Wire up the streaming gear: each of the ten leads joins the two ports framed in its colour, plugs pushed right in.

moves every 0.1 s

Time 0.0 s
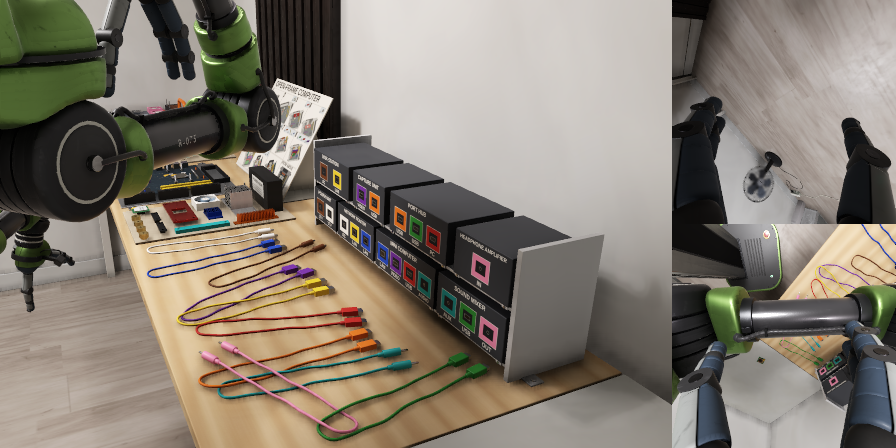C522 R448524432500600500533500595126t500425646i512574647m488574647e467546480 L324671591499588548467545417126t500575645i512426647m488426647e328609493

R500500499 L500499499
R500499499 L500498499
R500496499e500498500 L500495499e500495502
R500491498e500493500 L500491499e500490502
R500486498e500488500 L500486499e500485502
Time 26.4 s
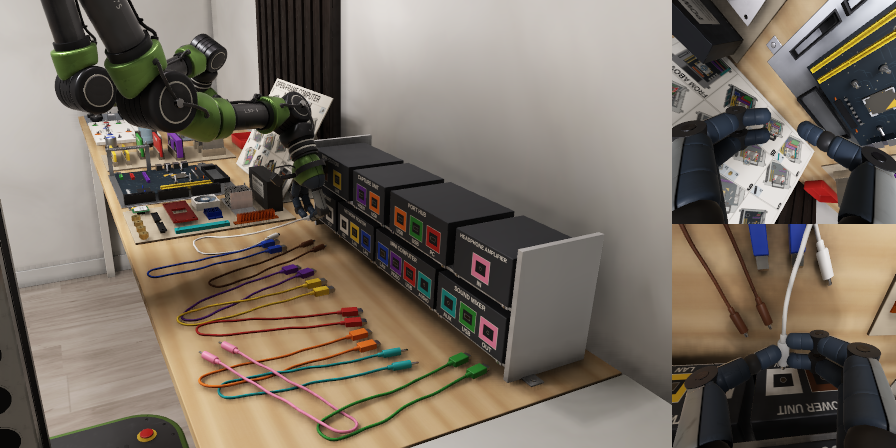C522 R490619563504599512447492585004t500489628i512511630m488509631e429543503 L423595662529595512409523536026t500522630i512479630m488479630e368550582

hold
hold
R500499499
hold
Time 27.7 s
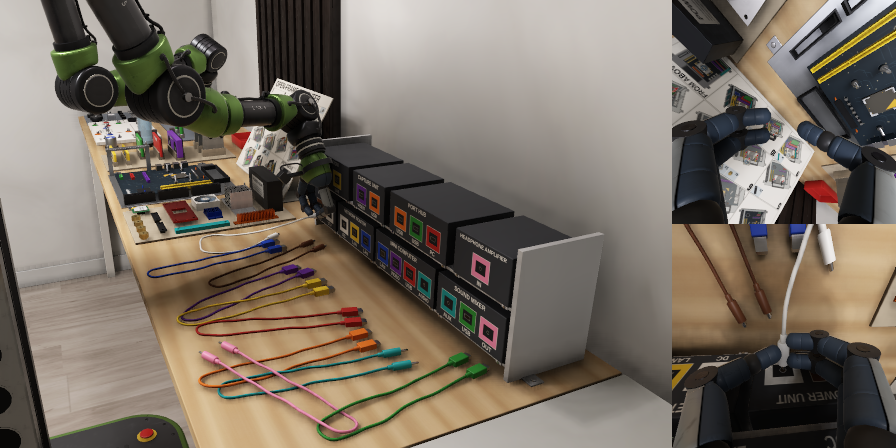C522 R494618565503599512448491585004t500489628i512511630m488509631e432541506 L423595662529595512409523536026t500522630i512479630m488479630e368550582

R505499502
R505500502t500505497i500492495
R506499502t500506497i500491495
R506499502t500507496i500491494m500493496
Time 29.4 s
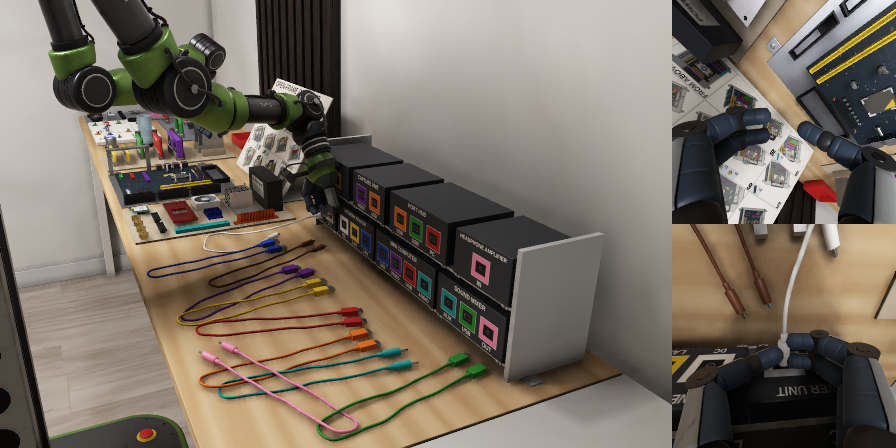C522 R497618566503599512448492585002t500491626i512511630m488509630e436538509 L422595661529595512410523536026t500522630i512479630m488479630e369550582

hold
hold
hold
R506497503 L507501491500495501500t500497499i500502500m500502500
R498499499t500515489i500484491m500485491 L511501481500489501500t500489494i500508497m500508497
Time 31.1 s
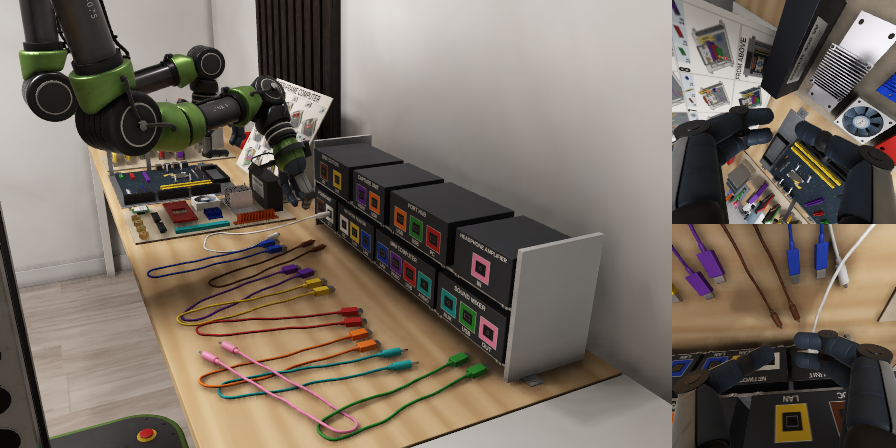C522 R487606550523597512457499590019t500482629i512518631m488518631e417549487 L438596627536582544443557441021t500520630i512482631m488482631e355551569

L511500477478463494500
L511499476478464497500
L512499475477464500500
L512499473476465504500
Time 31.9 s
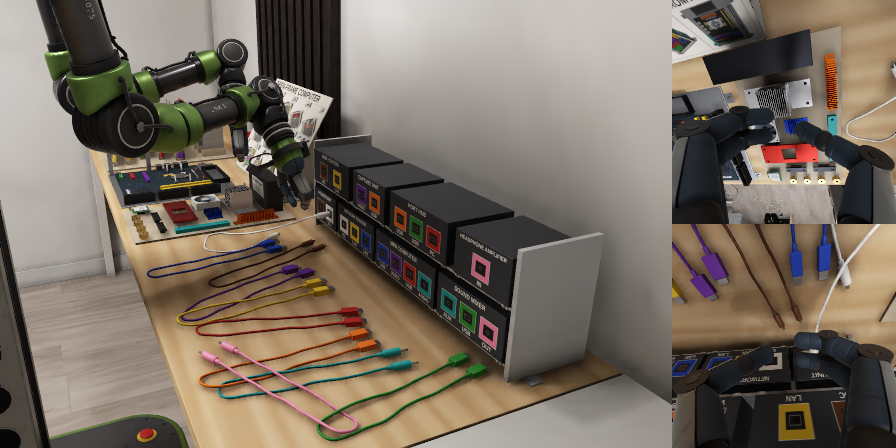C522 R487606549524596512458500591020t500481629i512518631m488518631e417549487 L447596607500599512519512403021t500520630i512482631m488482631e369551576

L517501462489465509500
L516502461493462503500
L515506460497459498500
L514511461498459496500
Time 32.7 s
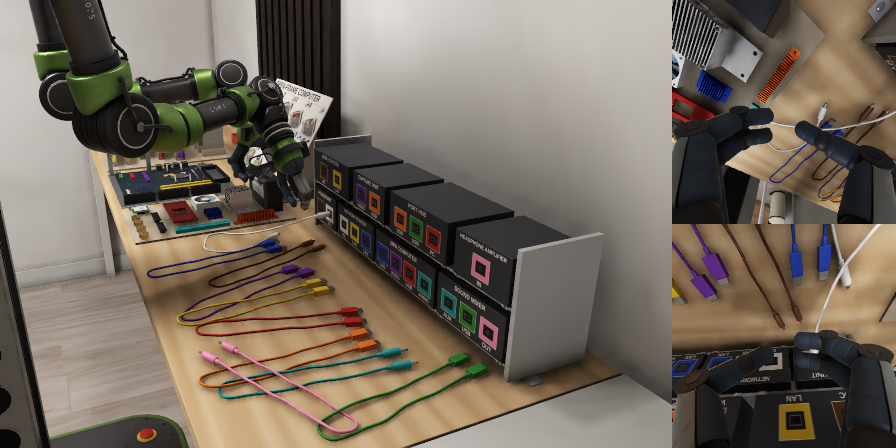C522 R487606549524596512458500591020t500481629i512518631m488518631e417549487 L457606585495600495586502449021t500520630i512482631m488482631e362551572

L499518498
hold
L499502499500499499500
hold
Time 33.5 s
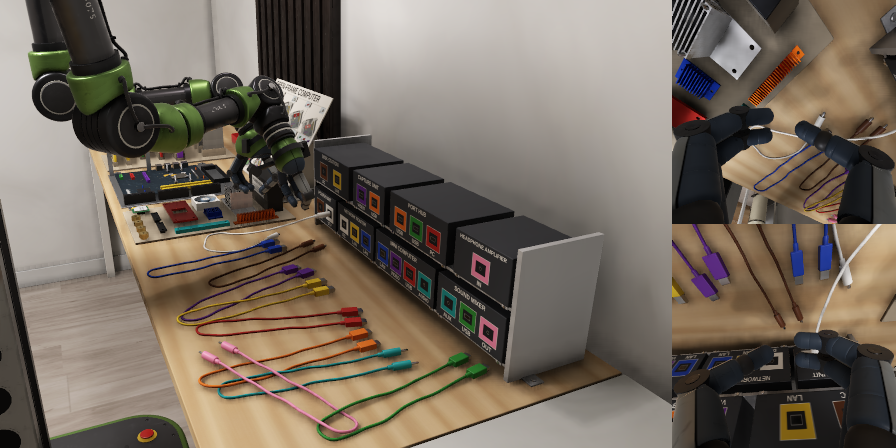C522 R487606548524596511458500591020t500481629i512518631m488518631e417549486 L457610584498600495590500457021t500520630i512482631m488482631e360551571

B502468500
B502457500
B503456500
B502464500
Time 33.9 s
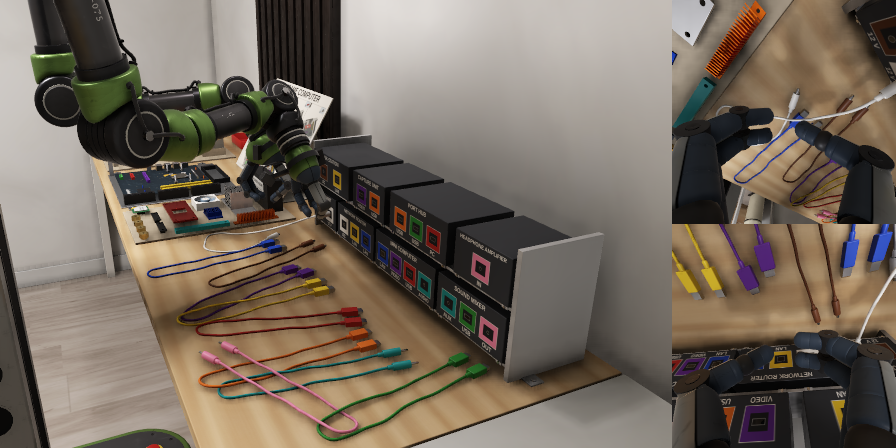C522 R496606531524596512458499591020t500481629i512518631m488518631e425549472 L467610567497600496590501457021t500520630i512482631m488482631e367551557

B501479500
L496500506
hold
hold
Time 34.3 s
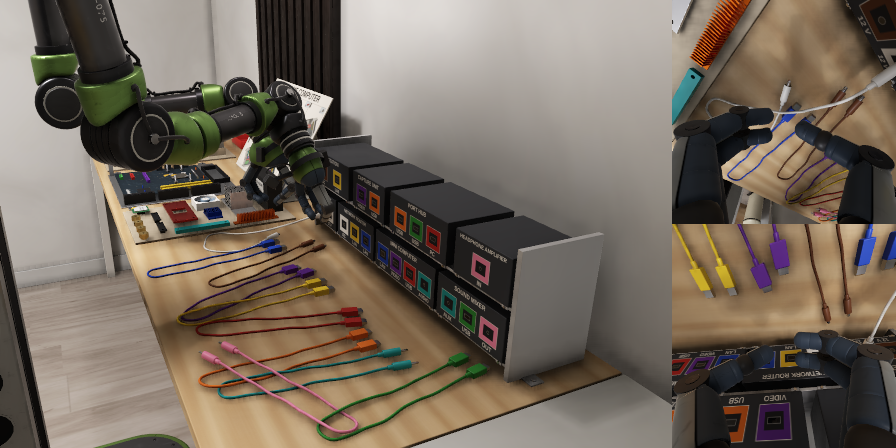C522 R497606529524596512458500591020t500481629i512518631m488518631e427549468 L468610565498600495590500457021t500520630i512482631m488482631e370551552

hold
hold
hold
hold
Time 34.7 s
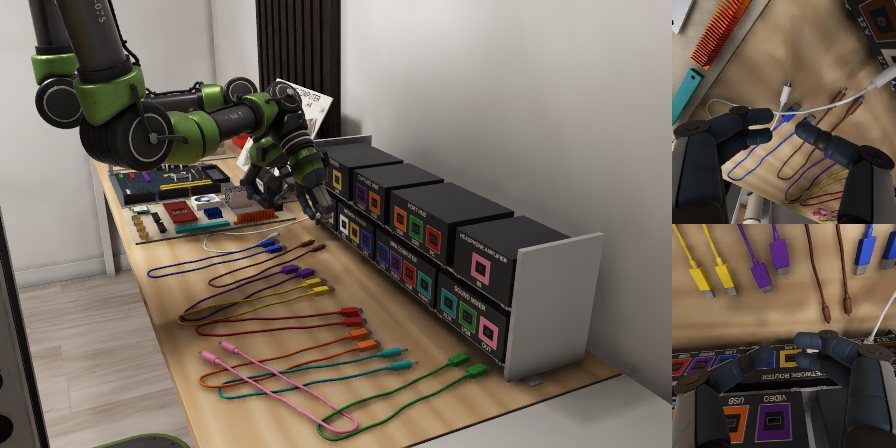C522 R497606529524596512458500591020t500481629i512518631m488518631e427549468 L468610565497600495590500457021t500520630i512482631m488482631e370551552

hold
hold
hold
hold
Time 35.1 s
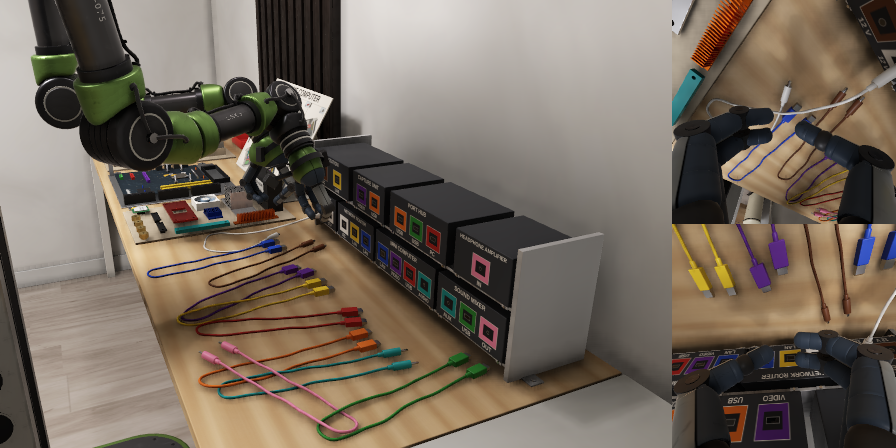C522 R497606530524596511458500591020t500481629i512518631m488518631e427549468 L467610566498600495590500457021t500520630i512482631m488482631e370551552

hold
hold
hold
hold
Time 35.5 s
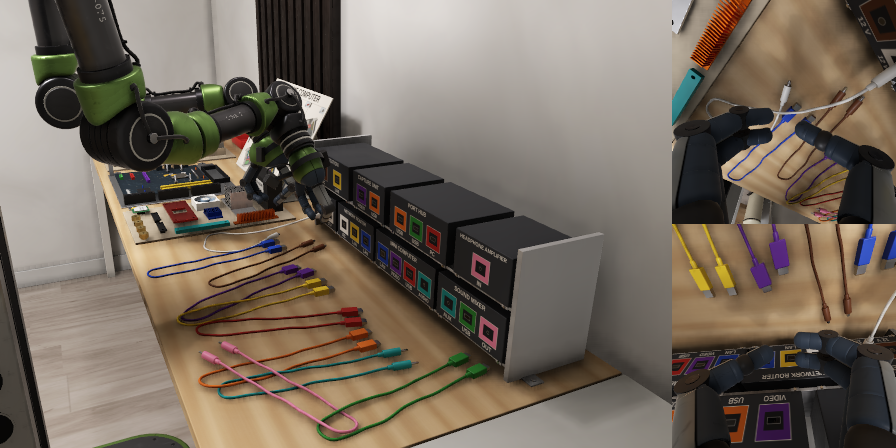C522 R497606529524596512458500591020t500481629i512518631m488518631e427549468 L468610565498600495590500457021t500520630i512482631m488482631e370551552

hold
hold
R493501506500498501500i500499500m500499500 L493499508
R487502514499496502500t500501500 L486498518
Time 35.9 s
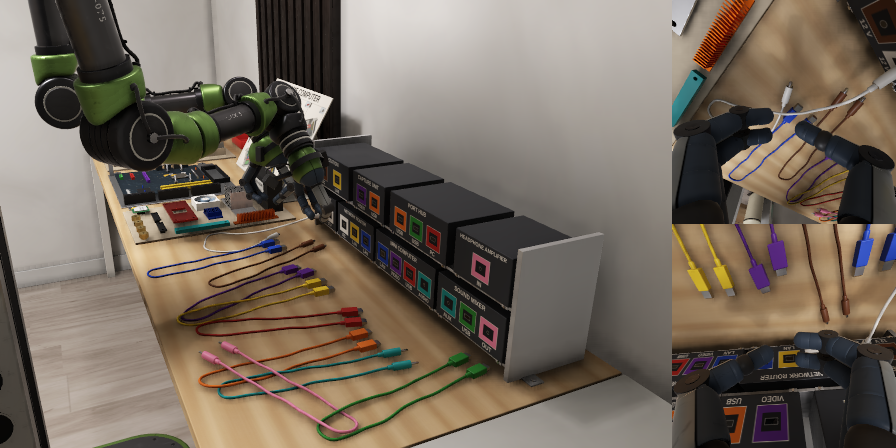C522 R496607531524596512457500590020t500481629i512518631m488518631e427549468 L466610567498600495590500457021t500520630i512482631m488482631e369551552

R478505526498492503500 L476496532
R471506534497487504500 L468495543
R466508540496483506500 L462494552
R463508543495480507500 L459495556
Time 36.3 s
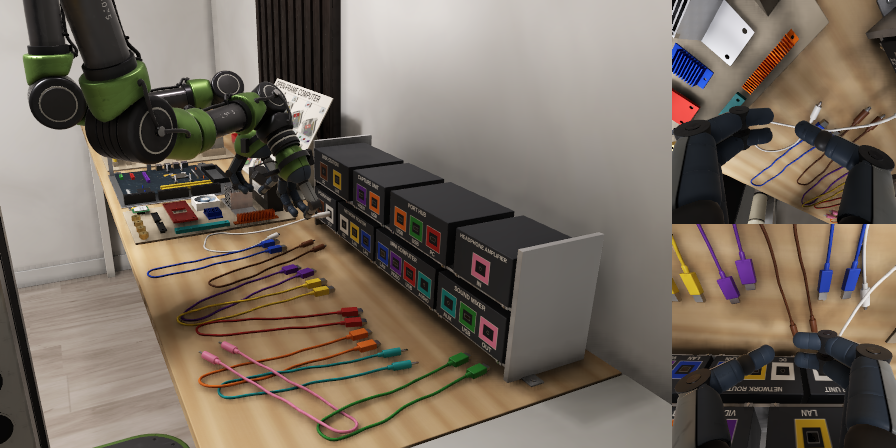C522 R486609542517598511444501583018t500482629i512517631m488517631e428548473 L456609582498600495590500457021t500520630i512482631m488482631e366551550

R463508544495479508500 L459494557
R463509544494479508500 L459495556
R465508540495482507500 L461494553
R468507536496485505500 L465495547
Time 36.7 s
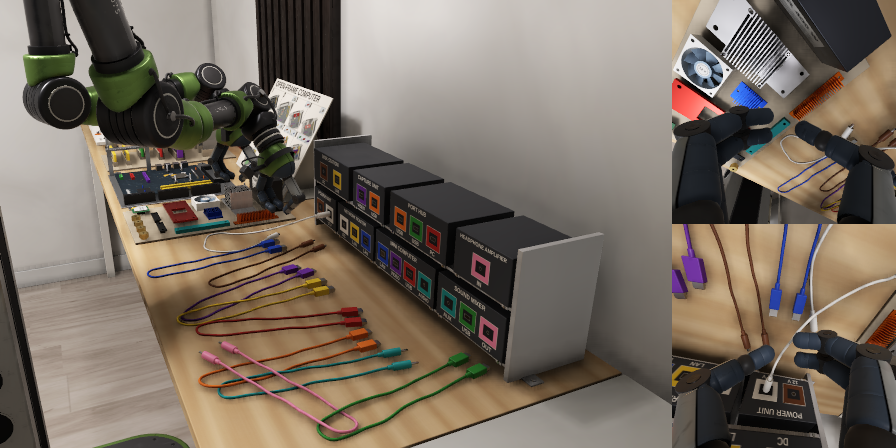C522 R474612557506600506426500567018t500482629i512517631m488517631e428545483 L442607601498600495590499457021t500520630i512482631m488482631e366551549

R474506529497489503500 L472496538
R480504523498492502500 L479497528
R488502513 L487497517
hold
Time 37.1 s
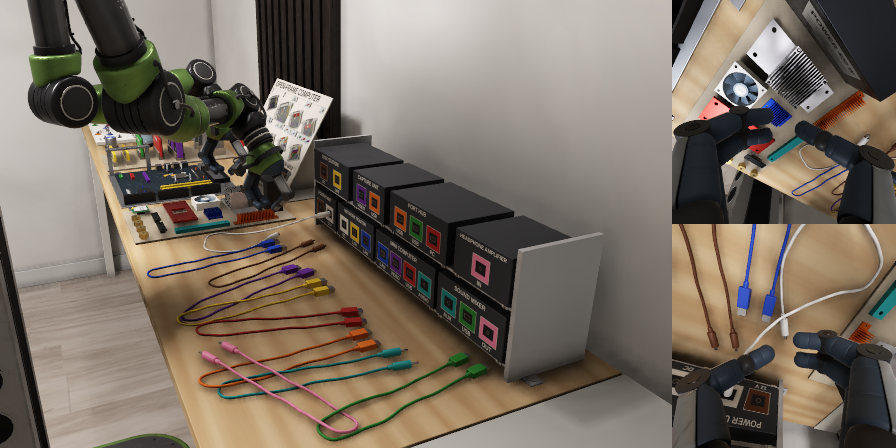C522 R467614564504600504420500560018t500482629i512517631m488517631e428542491 L435606610498600495590499457021t500520630i512482631m488482631e369551551

hold
hold
hold
hold
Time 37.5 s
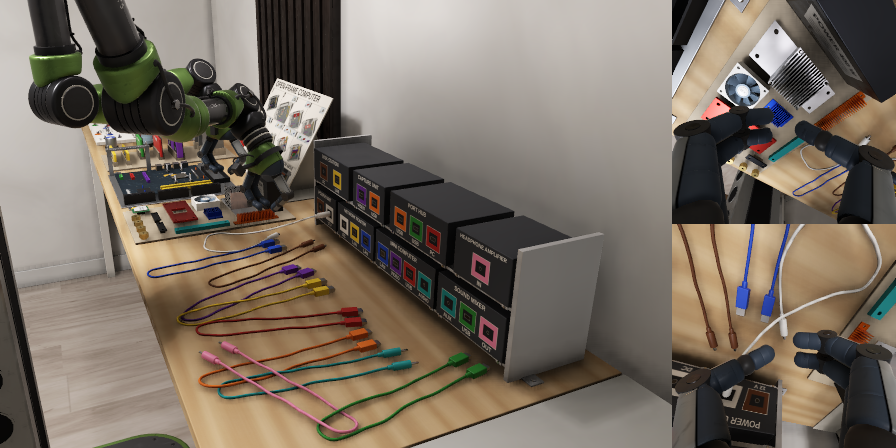C522 R467614565503600504420500560018t500482629i512517631m488517631e428542491 L435606611498600495590500457021t500520630i512482631m488482631e369551551

R502503498t500495500i500504500m500504500
R504507496i500505500m500505500
R507514494500499500500
R509520493
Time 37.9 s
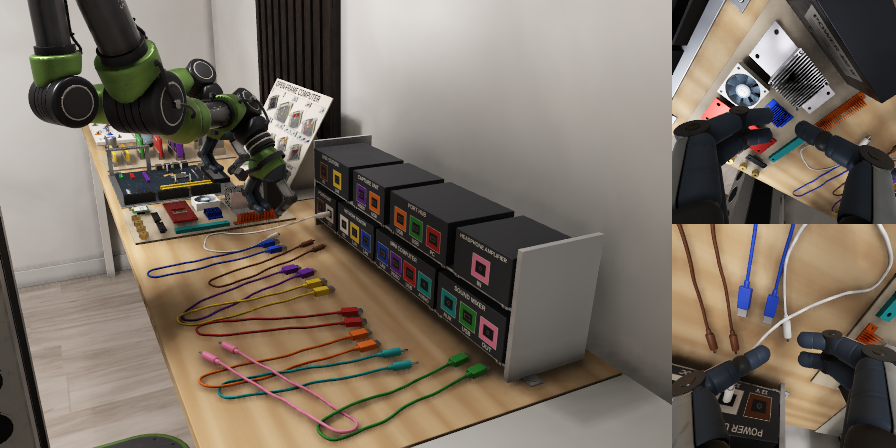C522 R469617564503600504420500560027t500477629i512522631m488521631e428542491 L435606611498600495590500457021t500520630i512482631m488482631e369551551

R508524493
R506525495
R503523496
R501519498
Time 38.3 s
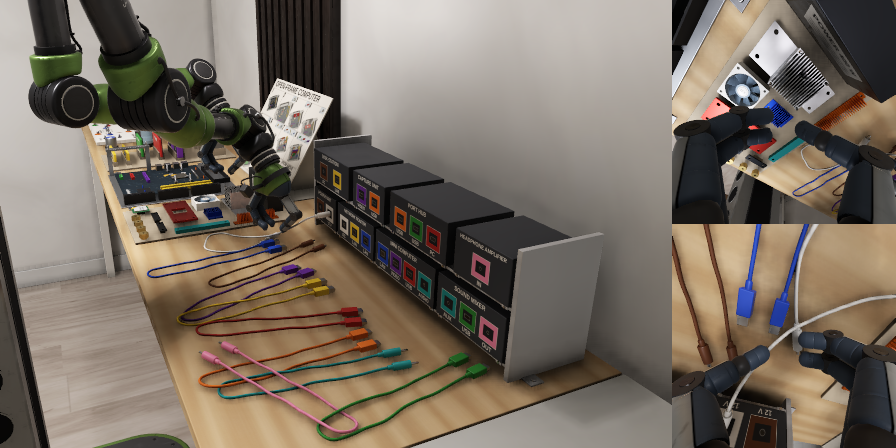C522 R471626562503600504420500559028t500477629i512522631m488522631e430541492 L435606611498600495590500457021t500520630i512482631m488482631e369551551

R500514499
R499509499
R497504501
R495501502
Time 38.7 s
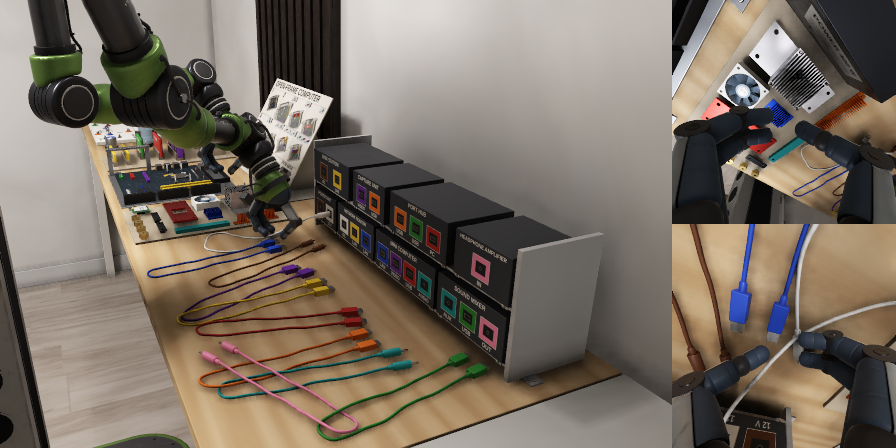C522 R470629563503600504420500559028t500477629i512522630m488522631e430540494 L435606611498600495590500457021t500520630i512482631m488482631e369551551

R493500504
R491500505
R490499506
R490498506t500503500i500497500m500497500
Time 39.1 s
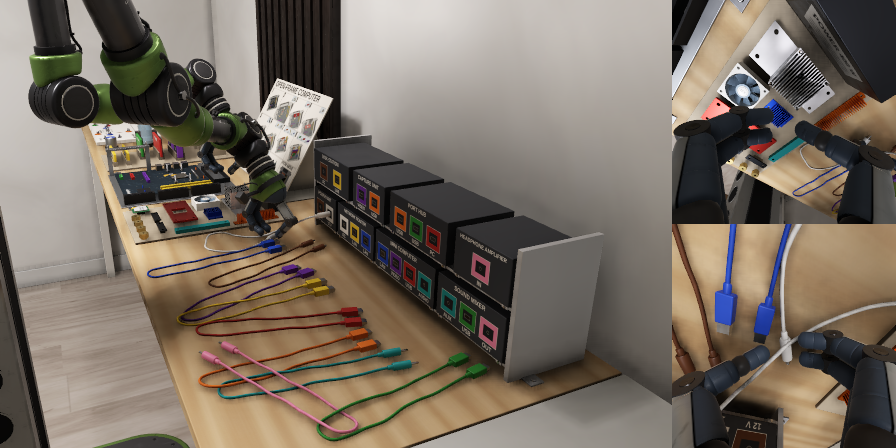C522 R468629565503600504420500559028t500477629i512522630m488522631e429539496 L435606611498600495590500457021t500520630i512482631m488482631e369551551

R493497504t500509496i500493498m500492497
R497495501t500519488i500486493m500485492
R501496497t500524482i500481489m500481489
R504499495t500516490i500486493m500486494
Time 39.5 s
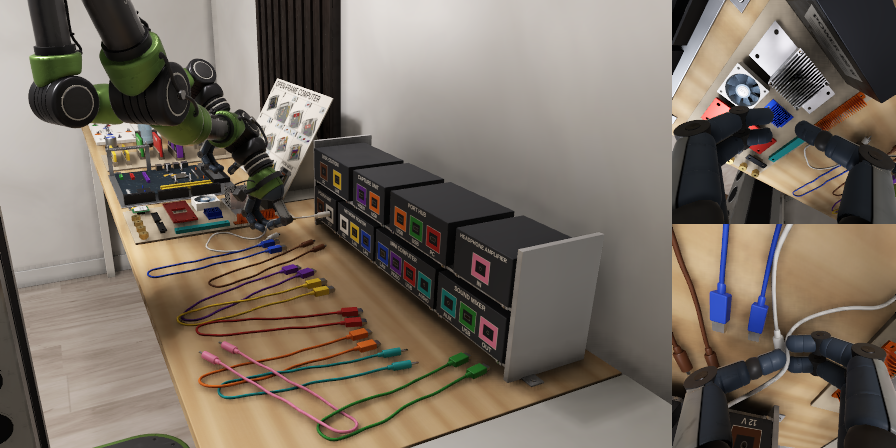C522 R467628565503600504420500560000t500496618i512508623m488506623e429539496 L435606611498600495590500457021t500520630i512482631m488482631e369551551

R504505496t500505501i500492499m500494500
R502510497t500500506i500497503m500500504
R500512499t500498506i500498503m500501504
R499511499t500496505i500500502m500502503
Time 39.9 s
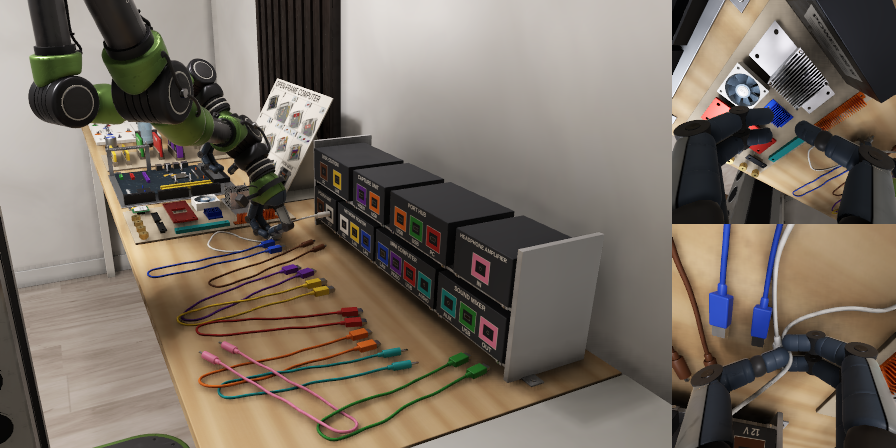C522 R468631565503600504420500560000t500496622i512507628m488505627e430539497 L435606611498600495590500457021t500520630i512482631m488482631e369551551

R499507499t500497504i500500501m500501502
Rt500496505i500500501m500501502
Rt500495506i500501502m500502502
hold
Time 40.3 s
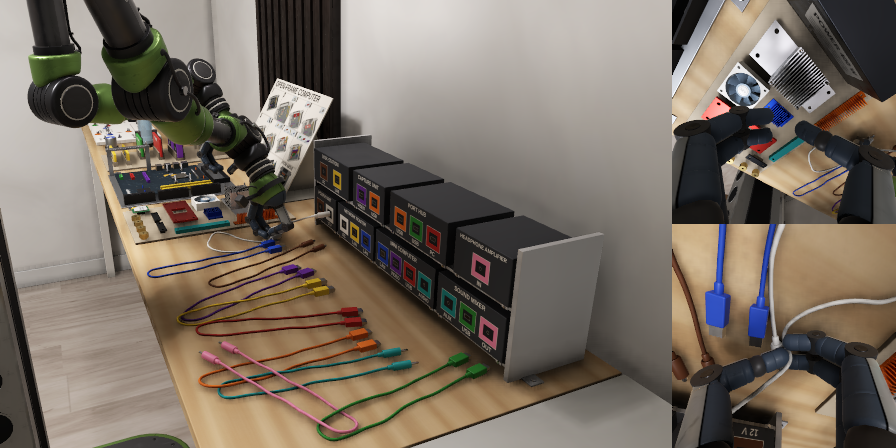C522 R468631565504600504420500560000t500496622i512508629m488507629e430538498 L435606610498600495590500457021t500520630i512482631m488482631e369551551

Rt500494506
hold
R499500497i500501501
R498489497t500494506m500501500
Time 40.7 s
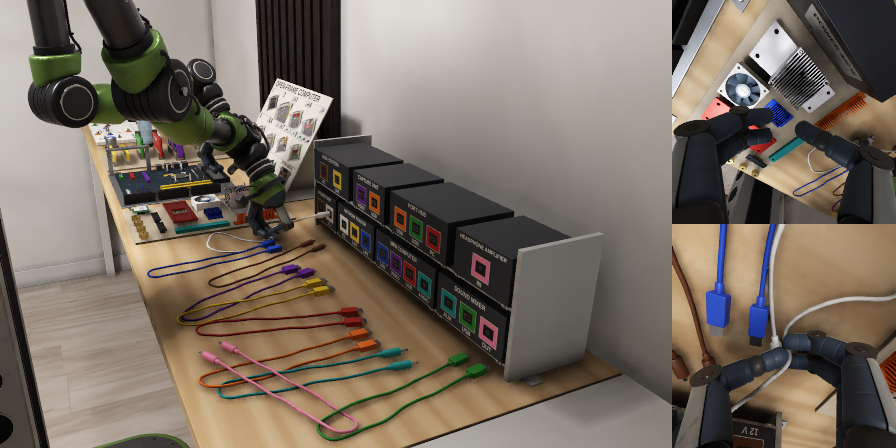C522 R468630565504600504420500560000t500494624i512508629m488508630e430538498 L435606611498600495590500457021t500520630i512482631m488482631e369551551

R498475497t500494506i500502501m500502501
R499462498t500492504i500506501m500506501
R499458498t500490502i500509501m500510501
R499463498t500490500i500510500m500510500
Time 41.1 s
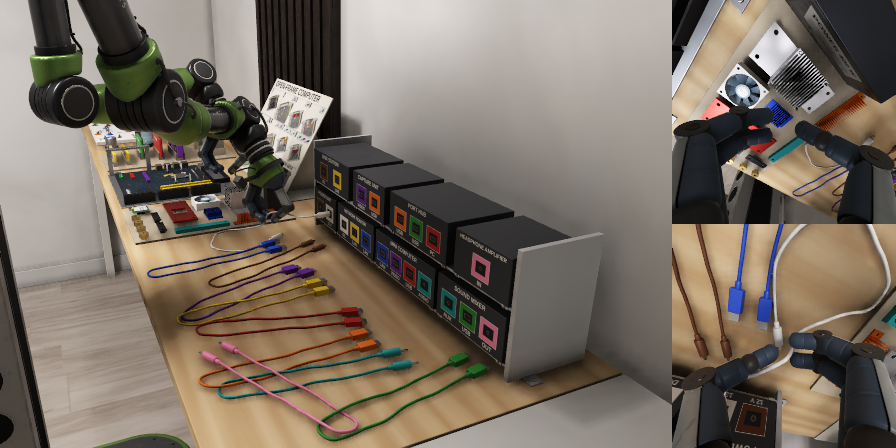C522 R467621565503600504420500559010t500486629i512513631m488513631e428542492 L435606611498600495590500457021t500520630i512482631m488482631e369551551

R499473498t500493500m500507500
hold
Ri500501500
hold
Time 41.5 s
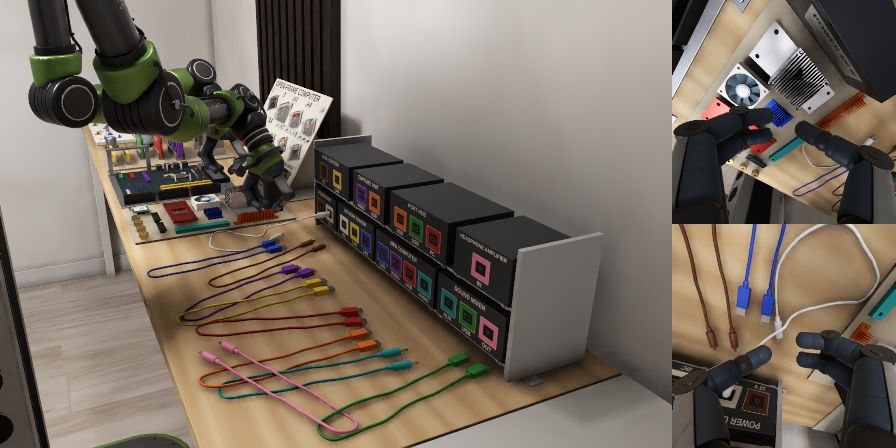C522 R467614564503600504420500560024t500479629i512520630m488519631e428542491 L435606611498600495590500457021t500520630i512482631m488482631e369551551

R500499499
hold
R500500499
R502503498t500503498i500498499m500497499
R506507496t500501500i500500501m500499500
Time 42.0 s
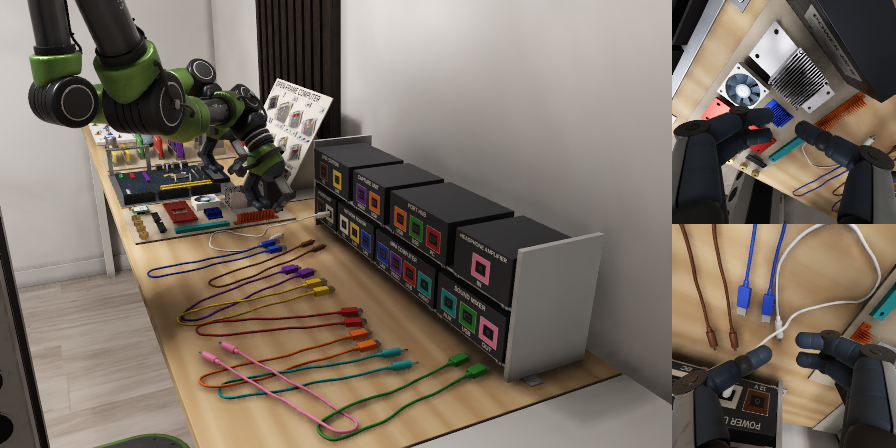C522 R468614564503600504420500559022t500480629i512519630m488519630e428542491 L435606611498600495590500457021t500520630i512482631m488482631e369551551

R510514494500501501500i500499500
R512519493500502501500
R510524494
R507525495
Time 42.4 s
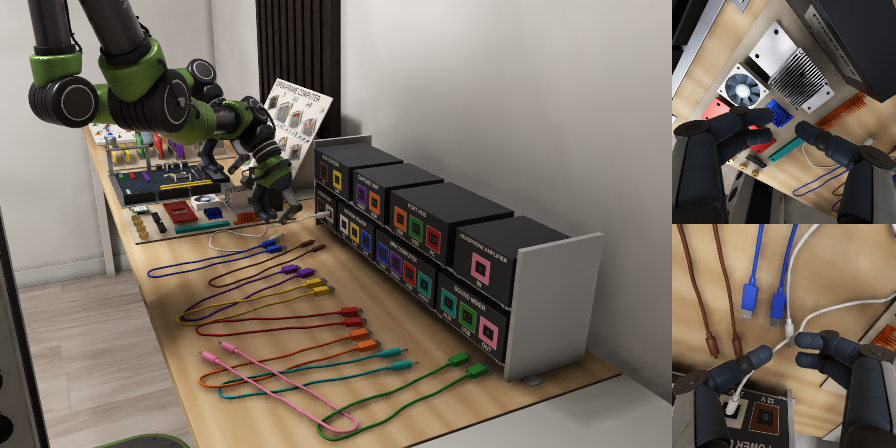C522 R472621563502600504421499561022t500480629i512519630m488518631e430541492 L435606611498600495590500457021t500520630i512482631m488482631e369551551

R503524497
R501520498
R500515498
R500509499
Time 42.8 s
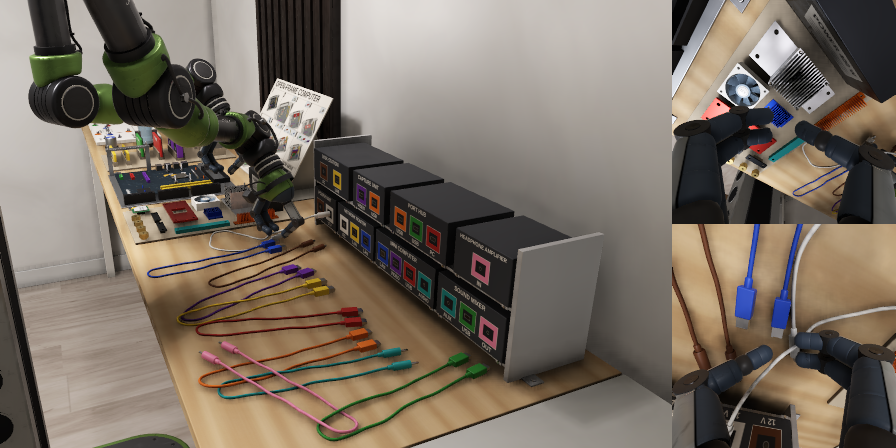C522 R472628562502600504421499561021t500480629i512519630m488518631e431540495 L435606611498600495590500457021t500520630i512482631m488482631e369551551

R499504500
R497502501
R495500503i500501501
R493500503
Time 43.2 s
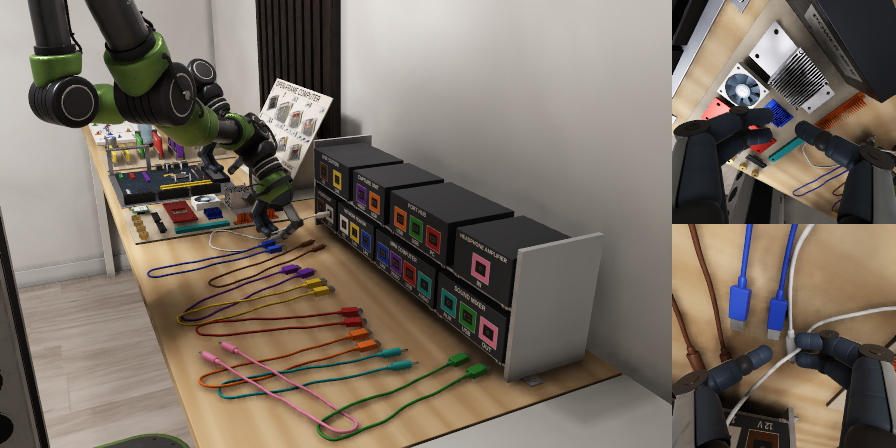C522 R471629563503600504421499561022t500480629i512519630m488518631e431539496 L435606611498600495590500457021t500520630i512482631m488482631e369551551

R493499504
R494499503i500500501
R496497502
R498495500
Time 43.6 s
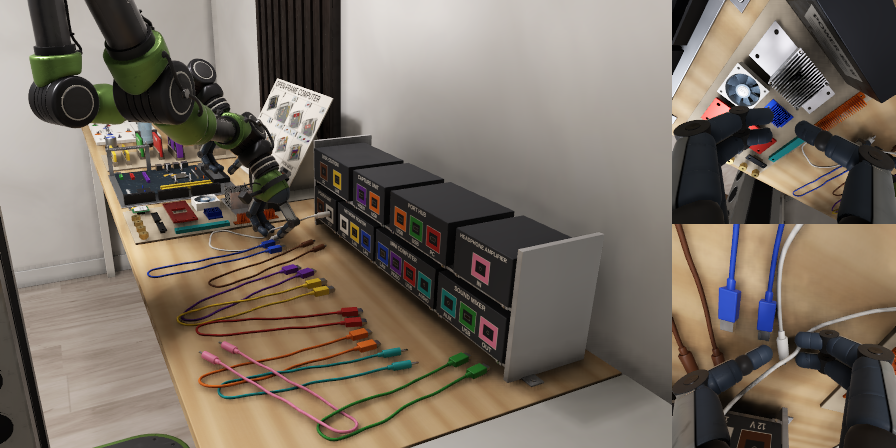C522 R470629564503600504421500561022t500480629i512519631m488518631e431539497 L435606611498600495590500457021t500520630i512482631m488482631e369551551

R500495499i500500499
R501498497
R501505497
R501510498
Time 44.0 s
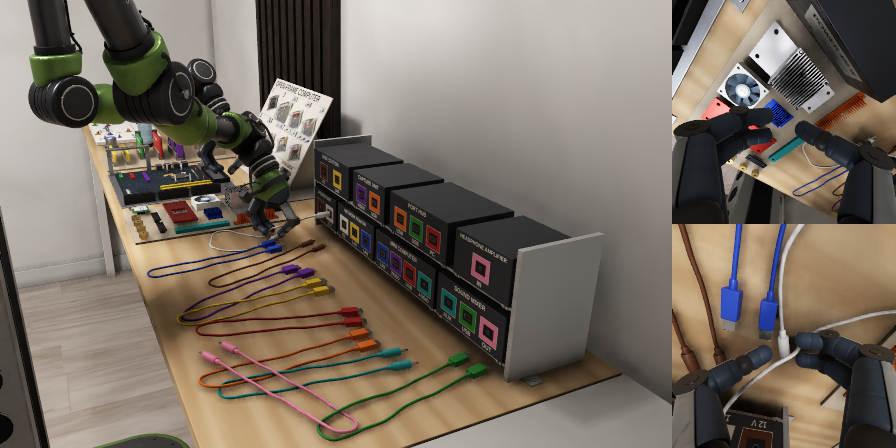C522 R470629564502600504421499561022t500480629i512519630m488518631e430539496 L435606611498600495590500457021t500520630i512482631m488482631e369551551

R500511499
R500509499
R500506499
Ri500500501
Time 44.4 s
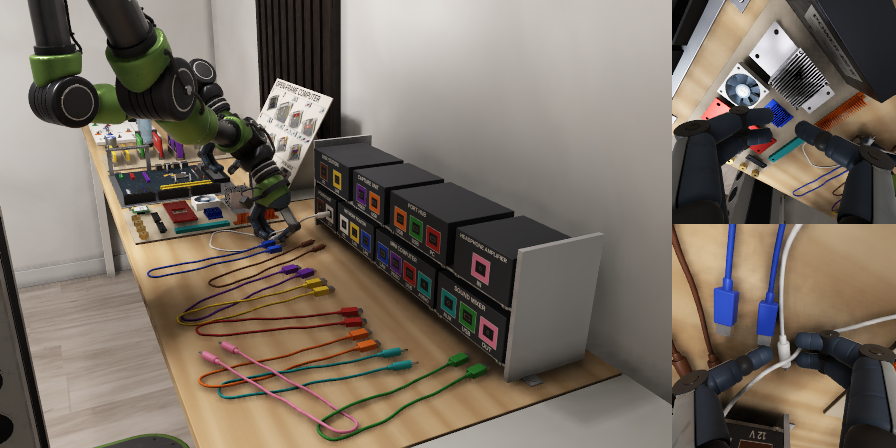C522 R470632564503600504421500561021t500480629i512519630m488518631e431538498 L435606611498600495590500457021t500520630i512482631m488482631e369551551

Rt500500501
hold
hold
R499500498
R499498498t500499502
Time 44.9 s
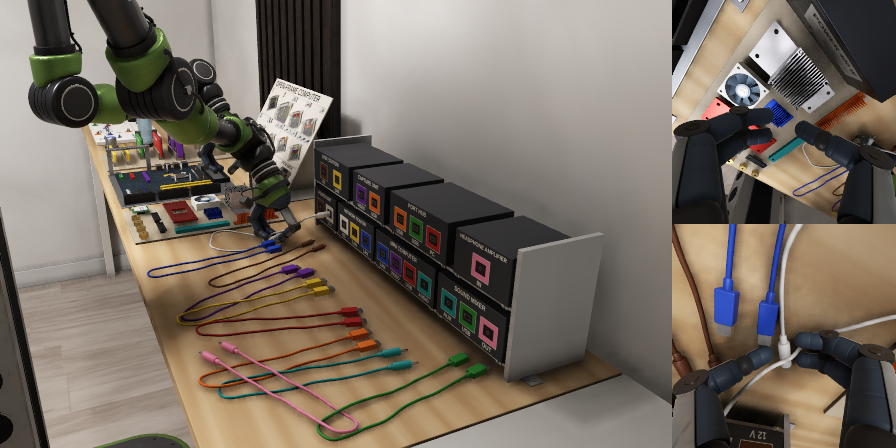C522 R470632564503600504421500561021t500481629i512519631m488518631e431538499 L435606611498600495590500457021t500520630i512482631m488482631e369551551

R498498498
Ri500499500
R498501497
R499503498
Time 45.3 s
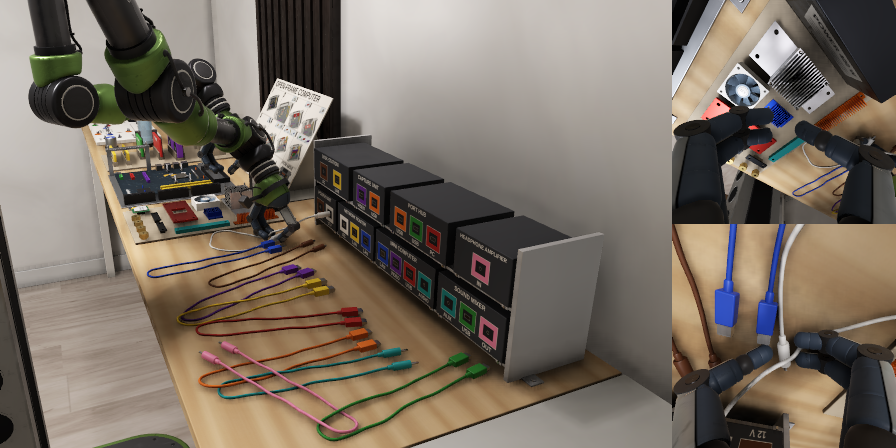C522 R470631564503600504421500561021t500480630i512518631m488518631e431538498 L435606611498600495590500457021t500520630i512482631m488482631e369551551

R499503498
R499503498500501500500
hold
hold
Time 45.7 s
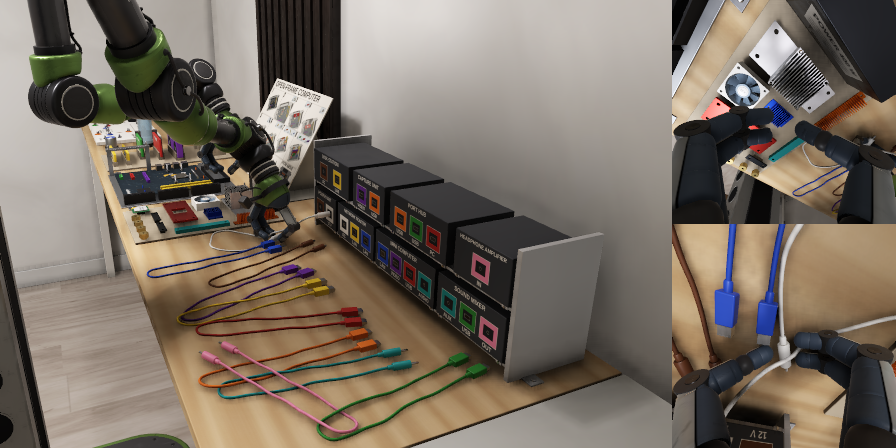C522 R470631564503600504421500561021t500481629i512518631m488518631e431538498 L435606611498600495590500457021t500520630i512482631m488482631e369551551

hold
Rt500505500i500495500m500495500
R499502498
R499501498i500495500m500495500
Rt500504501i500495500m500495500
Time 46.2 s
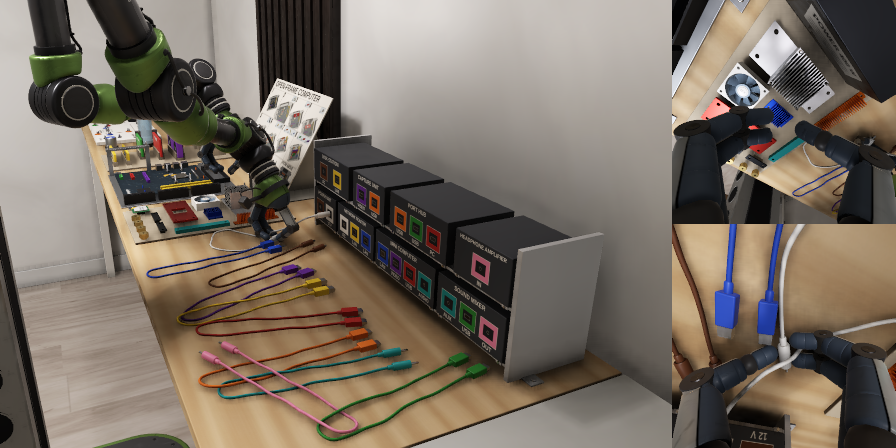C522 R470632564503600504421500561011t500485629i512513631m488514631e431538498 L435606611498600495590500457021t500520630i512482631m488482631e369551551

Rt500504501i500495500m500495500
Rt500504501i500495500m500495500
Rt500499501i500495500m500500499
Rt500503498i500497498m500497498
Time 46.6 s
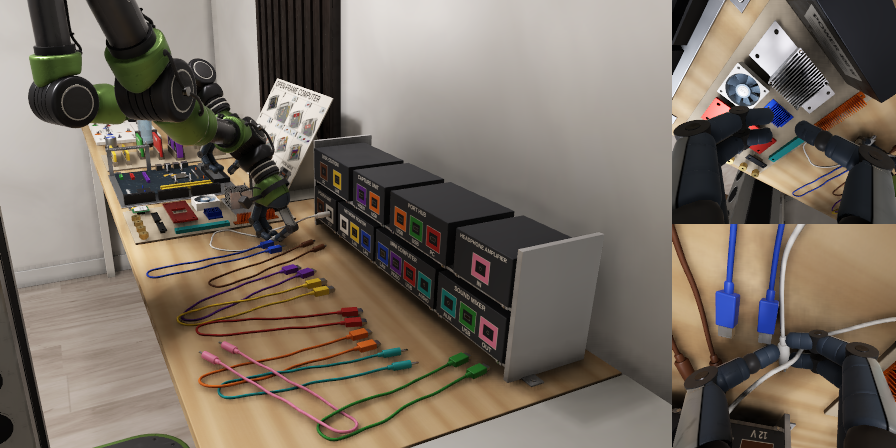C522 R470631564503600504421500561007t500487630i512510632m488511631e431538498 L435606611498600495590500457021t500520630i512482631m488482631e369551551

Rt500508495i500494496m500493496
Rt500512492i500491494m500490495
Rt500512493m500490495
hold
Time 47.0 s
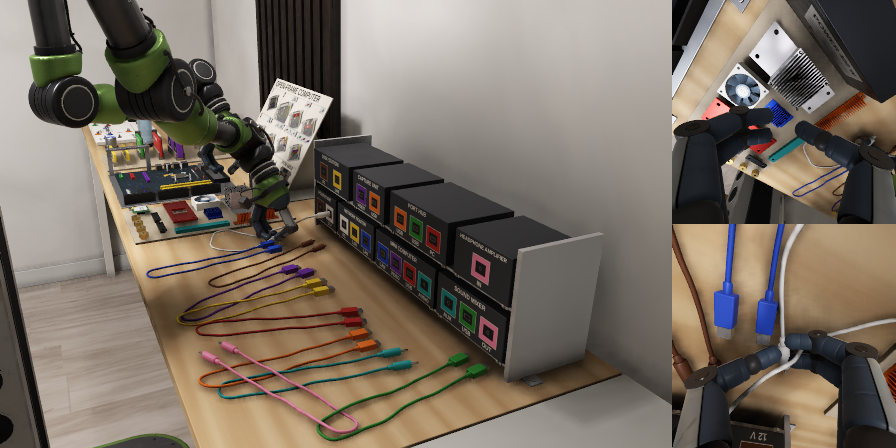C522 R470632564503600504421500561004t500489628i512509630m488510630e431538498 L435606611498600495590500457021t500520630i512482631m488482631e369551551

hold
R500497502t500509495i500493496m500492496
R500494507i500492496
R501492514
R502492520t500510494i500491495m500491495
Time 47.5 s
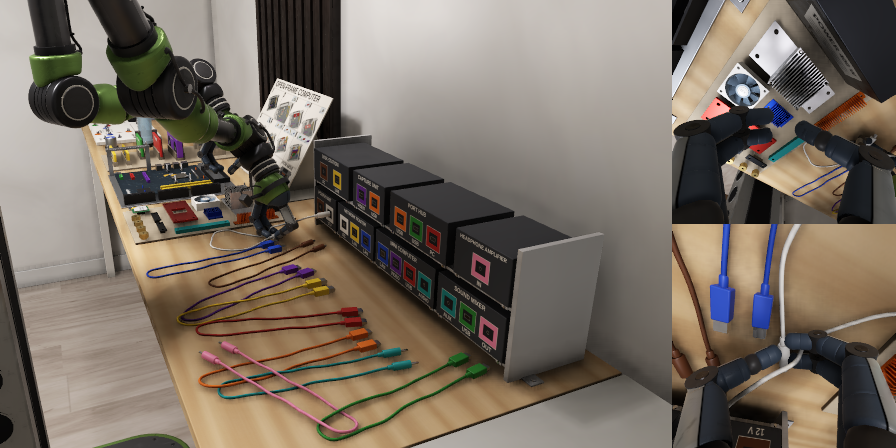C522 R470631566503600504421500561004t500489628i512509630m488510630e431537500 L435606611498600495590500457021t500520630i512482631m488482631e369551551

R502494524
R502497525
R502499520
R501500513
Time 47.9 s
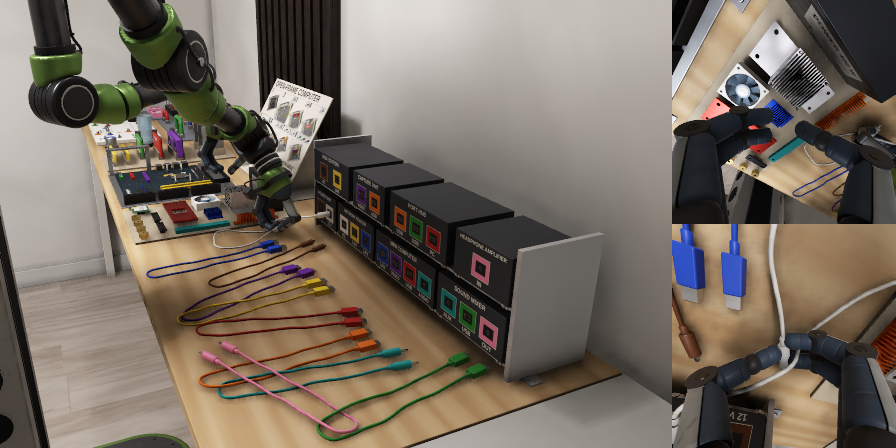C522 R471630574503600504421500562003t500489628i512509630m488510630e435526513 L435606611498600495590500457021t500520630i512482631m488482631e369551551

hold
hold
hold
hold
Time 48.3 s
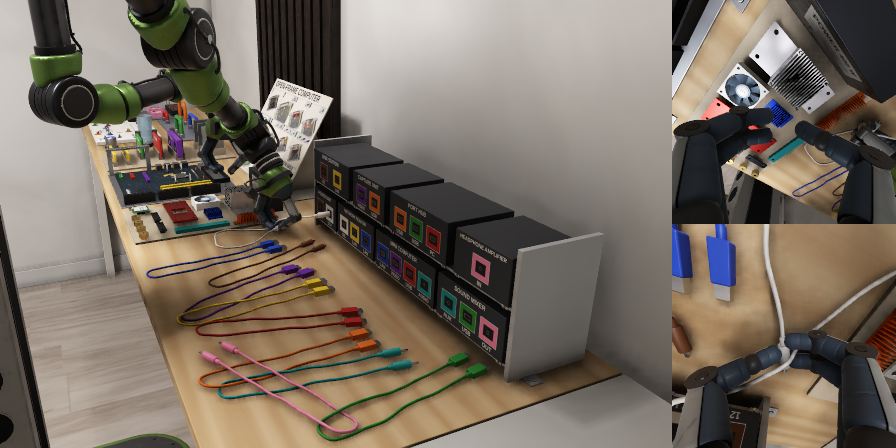C522 R471630576503600504421500562003t500489628i512509630m488510630e436520520 L435606611498600495590500457021t500520630i512482631m488482631e369551551

hold
hold
hold
R498501496
R496502493
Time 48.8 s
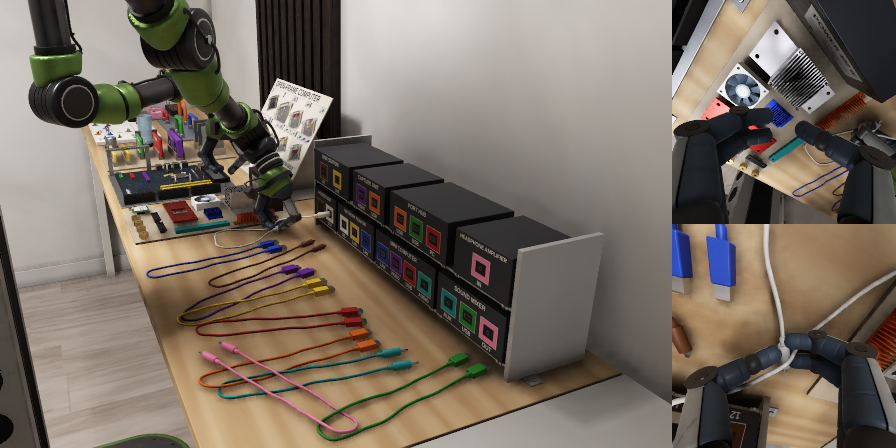C522 R471630576503600504421500562003t500489628i512509630m488510630e436520520 L435606611498600495590500457021t500520630i512482631m488482631e369551551

R496502493t500505496i500497497m500496497
Rt500495500i500506499m500505499
R499499497t500488501i500513500m500512500
Rt500487502i500514501m500513501
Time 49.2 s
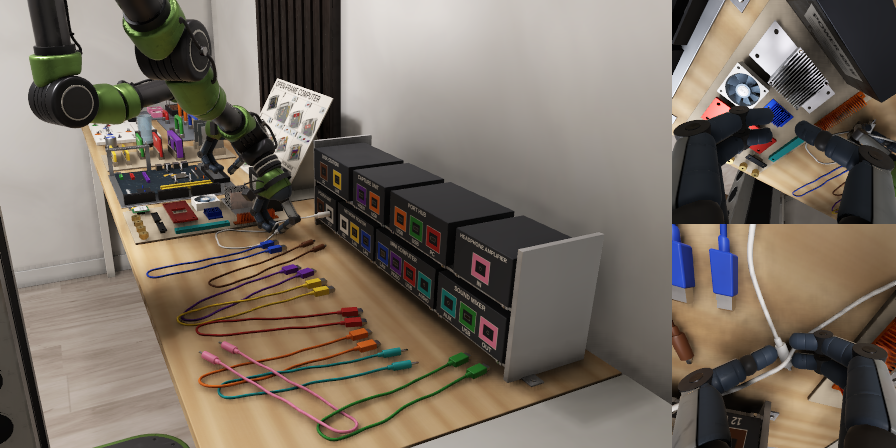C522 R470631574503600504421500561017t500482628i512516630m488517630e435524516 L435606610498600495590500457021t500520630i512482631m488482631e369551551

Rt500488502i500510501m500509501
Rt500492501
Rt500494501i500501500m500501500
hold
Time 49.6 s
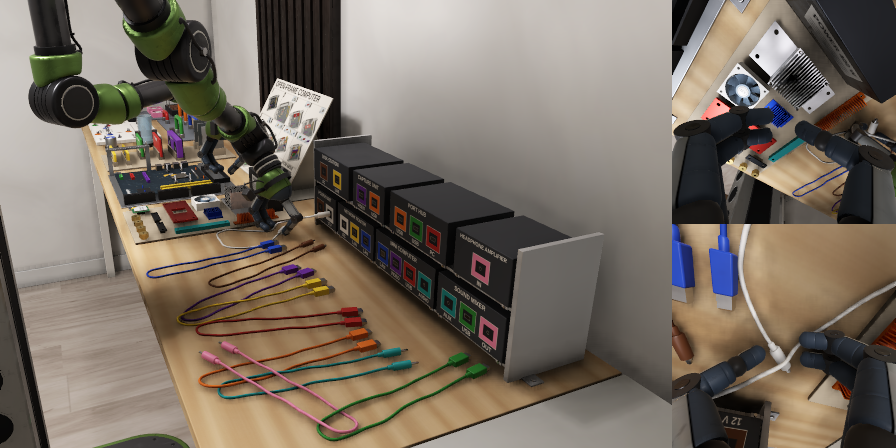C522 R470631574503600504421500562033t500473630i512523630m488523631e435524515 L435606611498600495590500457021t500520630i512482631m488482631e369551551

R500493499t500499500i500499500m500499500
R500486499t500508496i500496498m500495498
R500477499t500513494i500492497m500492497
R499469498t500514493i500491496m500491496
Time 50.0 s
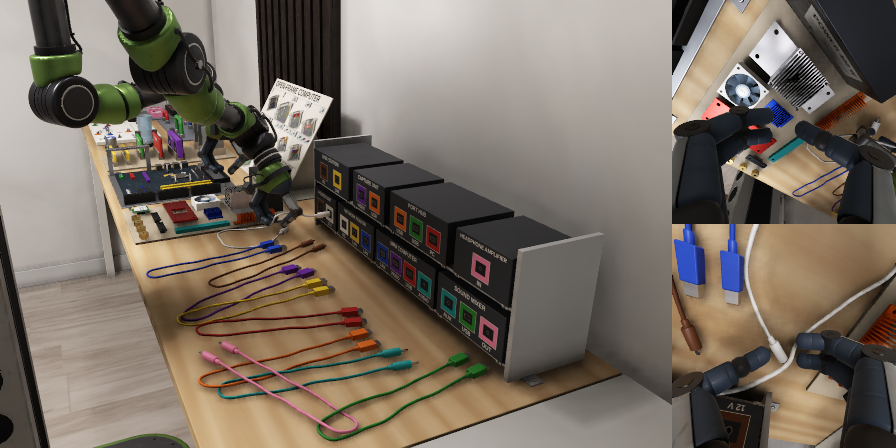C522 R470626575503600504421500562020t500481626i512518628m488518629e434529511 L435606611498600495590500457021t500520630i512482631m488482631e369551551

R499466498t500508497i500494498m500494498
R498467498t500502501i500497500m500497500
R499473499t500499504i500499502m500499502
R499479499t500498503i500500502m500500502
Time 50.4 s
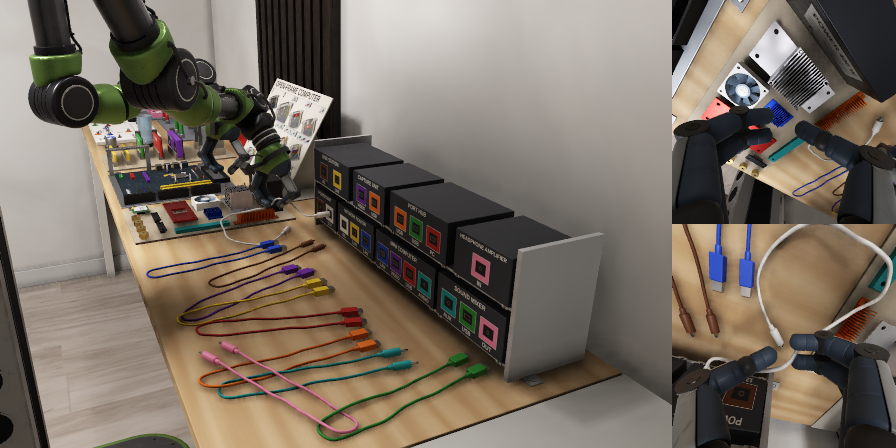C522 R470615574503600504421500562012t500484626i512514628m488514628e431535503 L435606611498600495590500457021t500520630i512482631m488482631e369551551

Rt500490505i500509503m500509503
R500494498t500489504
Rt500491502m500508501
Rt500498500
